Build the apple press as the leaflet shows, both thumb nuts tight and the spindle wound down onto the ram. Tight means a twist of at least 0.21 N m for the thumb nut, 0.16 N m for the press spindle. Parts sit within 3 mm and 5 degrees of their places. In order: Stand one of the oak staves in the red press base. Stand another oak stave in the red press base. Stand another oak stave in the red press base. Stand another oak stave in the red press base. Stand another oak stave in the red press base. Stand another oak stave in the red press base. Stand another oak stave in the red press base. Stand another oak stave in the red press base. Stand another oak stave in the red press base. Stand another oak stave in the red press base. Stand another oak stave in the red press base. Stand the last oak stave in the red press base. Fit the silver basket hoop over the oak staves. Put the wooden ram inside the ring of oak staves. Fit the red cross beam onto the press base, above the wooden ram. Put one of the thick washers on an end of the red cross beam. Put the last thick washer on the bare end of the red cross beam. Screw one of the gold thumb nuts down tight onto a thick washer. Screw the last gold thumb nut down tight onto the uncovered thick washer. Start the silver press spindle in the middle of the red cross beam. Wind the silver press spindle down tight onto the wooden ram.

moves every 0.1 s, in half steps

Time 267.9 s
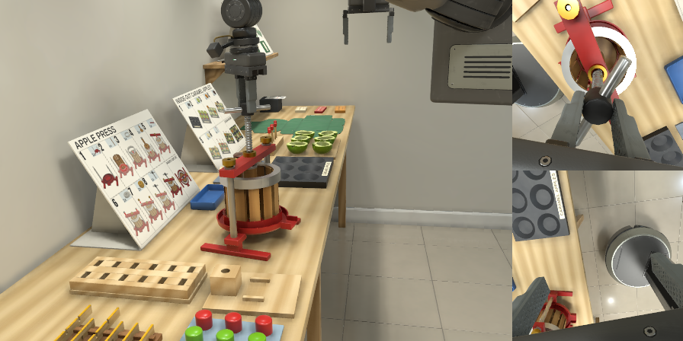C517 R579519617500600500599500488110e639440632 L493548530500600500457500590029e495456472

L500506500499616502500
L499506502500616500500e515478511
L499506502500616500500
L499506502500616500500
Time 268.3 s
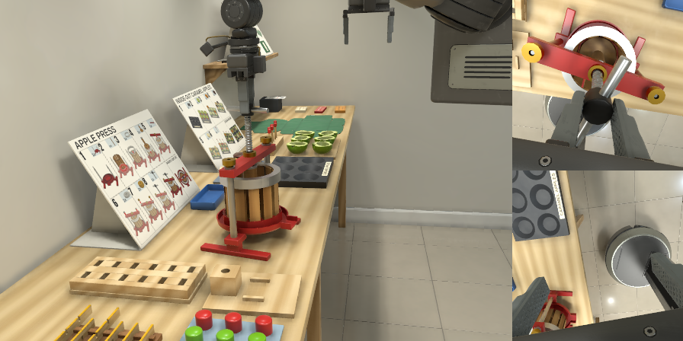C517 R579518617500600500599500488110e639440632 L493549530500600500537500593029e498451473

L499504502500616500500e504498506
L501506503500618500500
L500504504500616500500e498504504
L500504504500618500500
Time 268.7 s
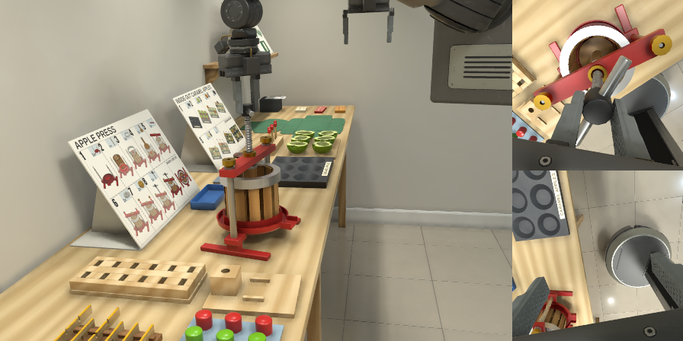C517 R579518617500600500599500488110e639440632 L493549530500600500593500536029e499450474

L500504504500616500500e497506501
L502506505500616500500
L502504505500616500500e497506501
L503506503500618500500
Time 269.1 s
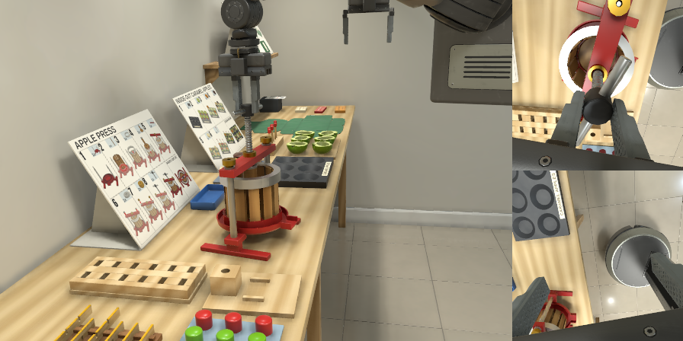C517 R579518617500600500599500488110e639440632 L493549530500600499590500456029e499450475

L503504503500610500500e496506498
L503504503501572498500
L503504503501528498500
hold
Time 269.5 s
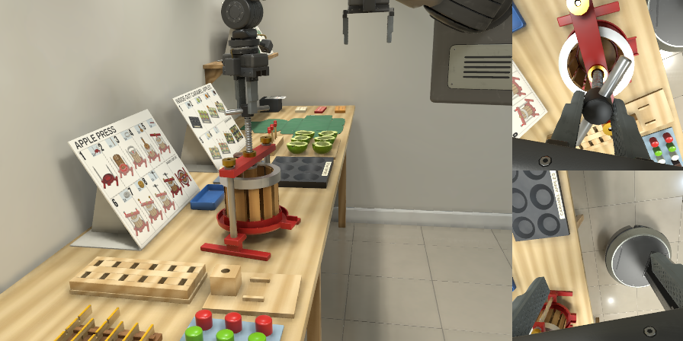C517 R579518617500600500599500488110e639440632 L493549530500600499564500423029e499450474

hold
L505506504501500498511
hold
hold
hold
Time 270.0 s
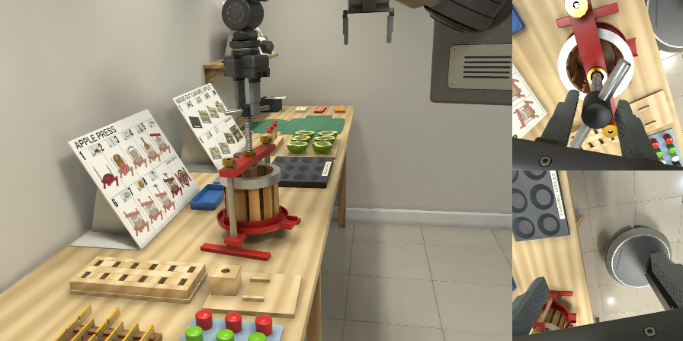C517 R579519617500600500599500488110e639440632 L493550530500600500564500423040e499451475

L499496502
L499470497
L501450492
L508458477
